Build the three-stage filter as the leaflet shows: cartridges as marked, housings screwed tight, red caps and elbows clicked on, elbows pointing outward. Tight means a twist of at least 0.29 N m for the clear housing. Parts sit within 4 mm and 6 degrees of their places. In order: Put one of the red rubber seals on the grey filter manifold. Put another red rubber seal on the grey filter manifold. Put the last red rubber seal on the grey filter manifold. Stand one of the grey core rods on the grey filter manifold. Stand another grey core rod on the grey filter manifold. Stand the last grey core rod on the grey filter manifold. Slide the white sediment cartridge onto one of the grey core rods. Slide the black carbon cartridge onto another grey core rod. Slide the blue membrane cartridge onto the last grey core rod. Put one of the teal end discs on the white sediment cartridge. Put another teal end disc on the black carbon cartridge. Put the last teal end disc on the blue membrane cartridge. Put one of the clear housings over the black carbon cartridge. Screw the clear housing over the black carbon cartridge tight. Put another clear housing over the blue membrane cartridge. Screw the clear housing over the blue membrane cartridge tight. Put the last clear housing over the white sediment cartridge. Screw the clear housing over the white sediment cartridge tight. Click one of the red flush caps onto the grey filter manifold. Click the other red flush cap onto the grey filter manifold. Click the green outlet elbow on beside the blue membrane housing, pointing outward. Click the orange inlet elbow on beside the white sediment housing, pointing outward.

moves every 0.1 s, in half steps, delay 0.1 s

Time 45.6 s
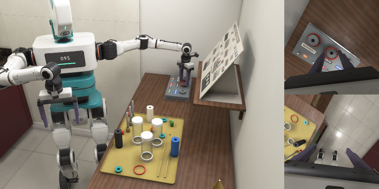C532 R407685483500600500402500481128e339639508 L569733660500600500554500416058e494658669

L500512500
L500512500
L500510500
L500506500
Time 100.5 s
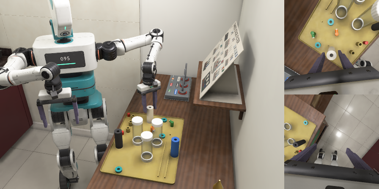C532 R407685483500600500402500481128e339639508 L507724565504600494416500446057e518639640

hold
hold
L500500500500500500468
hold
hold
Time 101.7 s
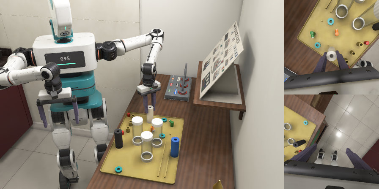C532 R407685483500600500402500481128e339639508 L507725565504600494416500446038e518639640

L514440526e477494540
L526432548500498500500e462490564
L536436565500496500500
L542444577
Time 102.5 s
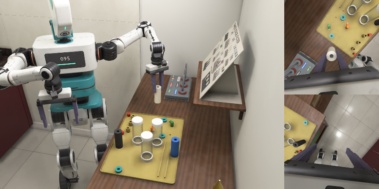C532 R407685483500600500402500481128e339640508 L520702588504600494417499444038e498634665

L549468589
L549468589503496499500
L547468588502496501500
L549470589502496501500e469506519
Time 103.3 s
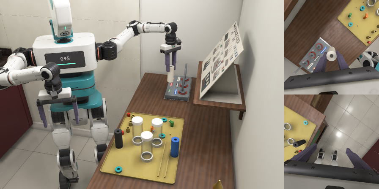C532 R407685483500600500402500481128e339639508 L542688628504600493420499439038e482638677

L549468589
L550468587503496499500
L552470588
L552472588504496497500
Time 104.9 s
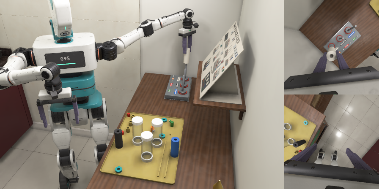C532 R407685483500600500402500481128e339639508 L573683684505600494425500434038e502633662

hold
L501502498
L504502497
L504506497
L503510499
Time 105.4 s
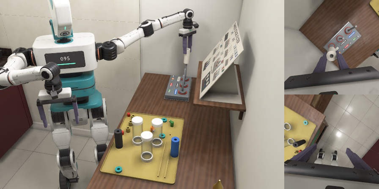C532 R407685483500600500402500481128e339639508 L574684684505600494425500434038e502633661

L500510500501500498500
L500510500
L499510502
L500508500
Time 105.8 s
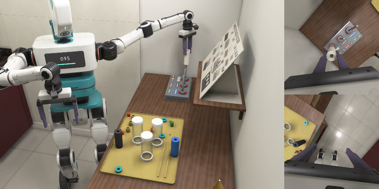C532 R407685483500600500402500481128e339639508 L574686684506600495425501434038e501635663

hold
hold
L500520500
L501542498
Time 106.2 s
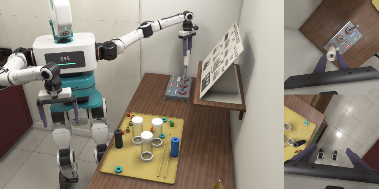C532 R407685483500600500402500481128e339639508 L574687684506600495425501434038e501636663

L500558500
L499568502
L500572500
L500570500
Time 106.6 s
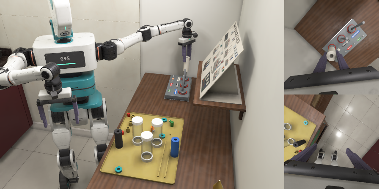C532 R407685483500600500402500481128e339639508 L574701684506600494425501434038e499643666

L500558500
L500544500e496518503
L500530500e502508501
L500518500500500500514
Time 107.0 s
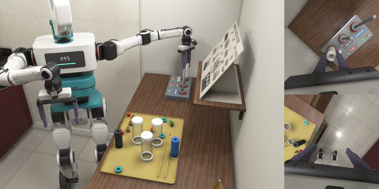C532 R407685483500600500402500481128e339640508 L574714684505600495425501434038e498650667

L500508500500500500510
hold
hold
hold
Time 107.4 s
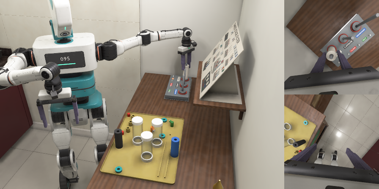C532 R407685483500600500402500481128e339640508 L574715684505600495425500434052e498650667

hold
hold
hold
L500480500
L499456497
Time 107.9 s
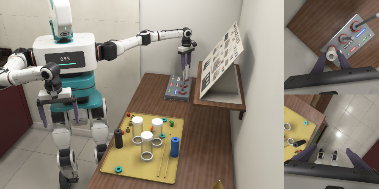C532 R407685483500600500402500481128e339640508 L574714684505600495425500434048e498650667

L497434483
L495422467
L493432439
L490450413501500503500
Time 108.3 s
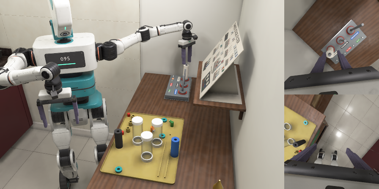C532 R407685483500600500402500481128e339640508 L573700678506600495425501433048e497644668

L485470400
L483484395499500502509
L478492395
L476498394499500502500e497498501
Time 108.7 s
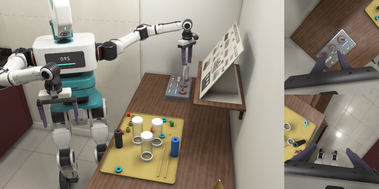C532 R407685483500600500402500481128e339640508 L570693656505600496425501434048e494642670

L473500392
L472500394
L469500395
L468500394499500502500
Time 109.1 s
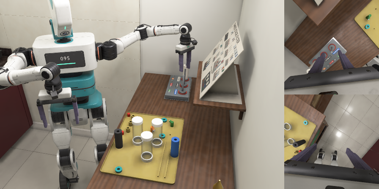C532 R407685483500600500402500481128e339639508 L564693633505600497425501433057e495642669

L465500395
L461500398
L458498401499500502500
L455498402e532502469
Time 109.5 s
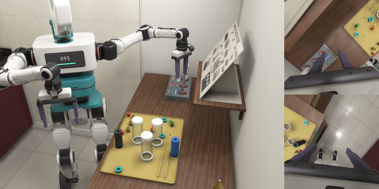C532 R407685483500600500402500481128e339639508 L554693608504600497426501433057e501641664

L453500403499500502500e534506465
L450500404e536502460
L446498407501500503500e538502456
L444498408
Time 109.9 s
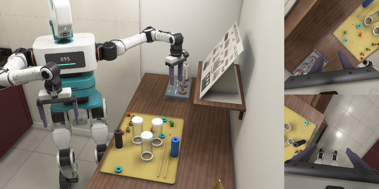C532 R407685483500600500402500481128e339640508 L544692589504600498426501433057e507641657

L443498409
L440500410499500502500
L437500413
L434498414499500502500
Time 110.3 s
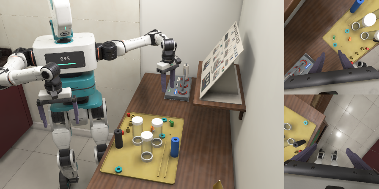C532 R407685483500600500402500481128e339639508 L529692567503600498426501433057e518642640

L432498418
L430498419499500502500
L427498420
L426500422501500503500
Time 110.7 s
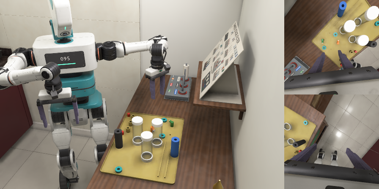C532 R407685483500600500402500481128e339639508 L515692551502600499426501433057e523644626

L425500425
L422500426e503512400
L419498427499500502500e494504398
L418498431e486506401
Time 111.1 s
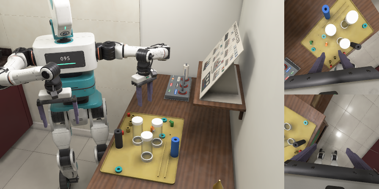C532 R407685483500600500402500481128e339639508 L498692534501600500426501433057e525648602

L417500433499500502500
L416504434e474494409
L414512438499500502500e470484418
L419522442e468486426
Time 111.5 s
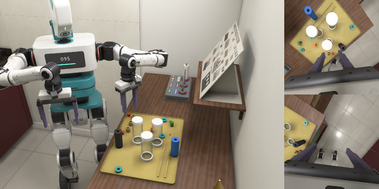C532 R407685483500600500402500481128e339640508 L479692519501600500426501433057e520649580

L435534454e472500443
L453542467499500502500e481508465
L474540484e490516484
L492530494e500514500
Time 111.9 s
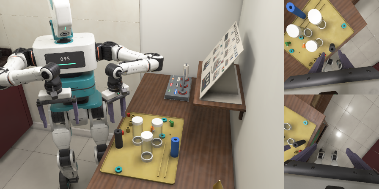C532 R407685483500600500402500481128e339639508 L466701510500600501426501432057e513649566

L498516499
L500506500
hold
hold
L501520503
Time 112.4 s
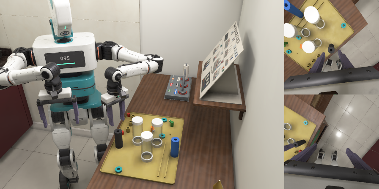C532 R407685483500600500402500481128e339639508 L466703510500600500426500432057e513650566

L502542505
L502560505
L499568502
L500566500
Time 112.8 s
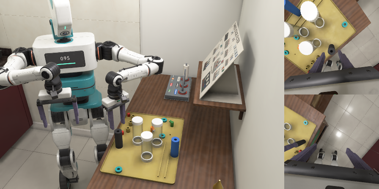C532 R407685483500600500402500481128e339639508 L466711511500600500426500432057e514653568

L500556500
L500542500
L500528500
L500514500
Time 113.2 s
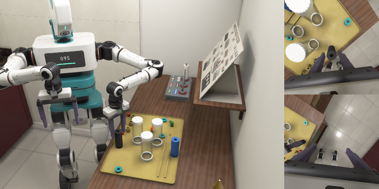C532 R407685483500600500402500481128e339639508 L466724511500600500426500433057e514658568

hold
hold
L500500500500500500468
hold
hold
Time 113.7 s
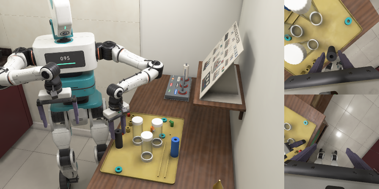C532 R407685483500600500402500481128e339639508 L466726511500600500426500433057e514659568

hold
hold
hold
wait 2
L500478500
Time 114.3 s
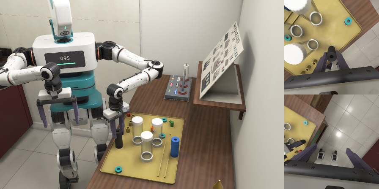C532 R407685483500600500402500481128e339639508 L466726511500600500426500433038e514659568

L500454500
L500426500
L502404501e503456495
L504394502
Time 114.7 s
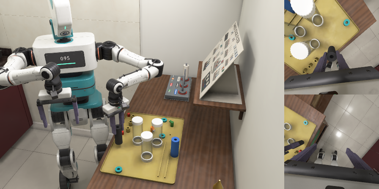C532 R407685483500600500402500481128e339639508 L466716511500600500426500433038e514656568

L505392504
L512396508e501450503
L523408513e506436516
L541430526e517446539
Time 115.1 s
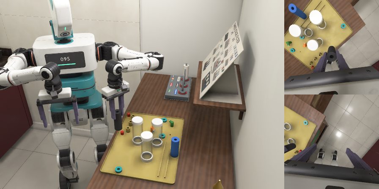C532 R407685483500600500402500481128e339640508 L467693512500600500426500433038e514645567

L560454541e528474559
L576474555
L584488561
L587498565
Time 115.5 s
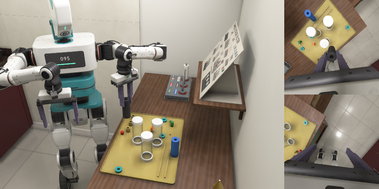C532 R407685483500600500402500481128e339639508 L480681520500600500426499433038e520638580

L585504568
L582512571
L581518573
L576526573
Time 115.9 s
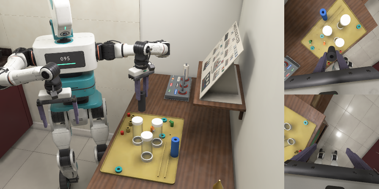C532 R407685483500600500402500481128e339639508 L499682535499600500426499433038e525642600

L574530574
L573522576
L571508579
L569496583501502498500
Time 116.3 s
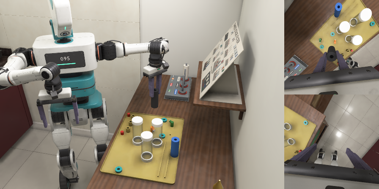C532 R407685483500600500402500481128e339639508 L518688554499600500426499433038e523647627

L569490585
Re500500500 L565484588e472498569
Re500500500 L561482588e469480567
L558480589502500501500e465468565
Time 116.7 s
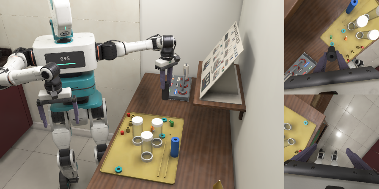C532 R407685483500600500402500481128e339639508 L531686571500600500425500433038e519647639

L557480591e461458561
L554480593e454450560
L551480594e451444552
L548478595e448436546
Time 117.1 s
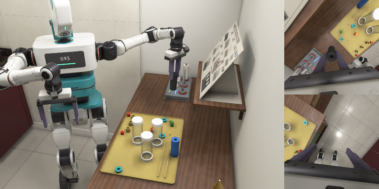C532 R407686483500600500402500481128e339640508 L544682591499600500425499433038e510639653

L547480597e451438534
L545478598e461460526
L541480601
L537482601
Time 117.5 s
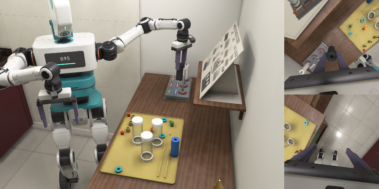C532 R407685483500600500402500481128e339639508 L554677613499600500425499433038e500627661

L534484602
L532486603
L531492605
L528500606
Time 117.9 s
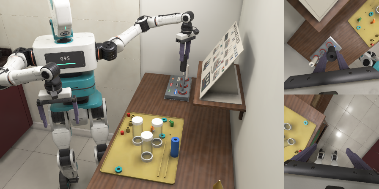C532 R407685483500600500402500481128e339639508 L562673635499600500425499433038e496626664

L524512600
L517528581503502499500
L512542559
L508540530
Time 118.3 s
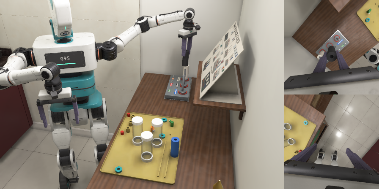C532 R407685483500600500402500481128e339639508 L568677658499600500425499434038e496629666

L504532511
L500518500
hold
hold
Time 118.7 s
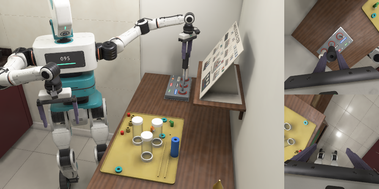C532 R407685483500600500402500481128e339639508 L569683661499600501425500434038e496631667

hold
L501500498
L502502496
L502504496
L501508498
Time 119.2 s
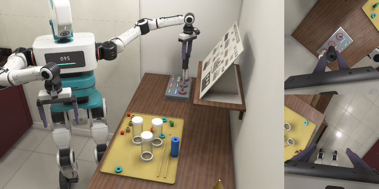C532 R407685483500600500402500481128e339639508 L569684661499600501425500434038e496631667

L500510500
L500510500
L500508500
L500506500
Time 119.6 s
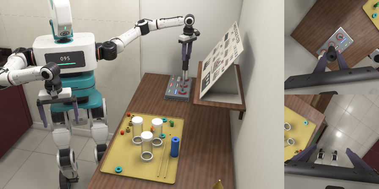C532 R407685483500600500402500481128e339639508 L569686660499600501425500434038e496632667

hold
hold
hold
L500518500
L500540500
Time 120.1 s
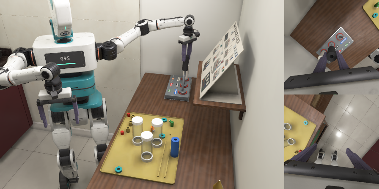C532 R407685483500600500402500481128e339639508 L569687660499600501425500434038e496633667

L500558500
L500568500
L498572499
L500570500
